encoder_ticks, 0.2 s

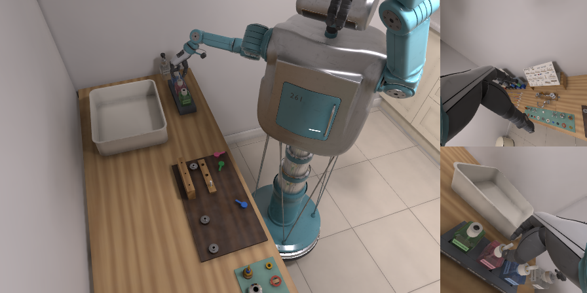R joints -48 14 87 79 82 -61 -51, -89 -694 149, 4 -6 -100, 73 -68 7, 18, tips 16 23 124, 15 69 125, 7 43 69. L joints 153 -9 -60 18 66 -110 26, 415 60 867, 19 0 -98, -98 0 -19, 96, tips 15 12 123, 21 -106 124, 4 -106 125. Torso joints 435. Base. Camera 1007 134 1133, -59 -31 -75, -47 88 0
1501,2211,3042,2948,2976,1355,1464,18,16,23,124,15,69,125,7,43,69,3785,1945,1371,2254,2801,795,2346,96,15,12,123,21,-106,124,4,-106,125,435,0,0,2048

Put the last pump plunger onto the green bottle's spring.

1470,2195,3056,3030,2980,1328,1518,18,16,24,124,15,70,125,7,43,71,3785,1945,1371,2254,2801,795,2346,96,15,12,123,21,-106,124,4,-106,125,435,0,0,2048
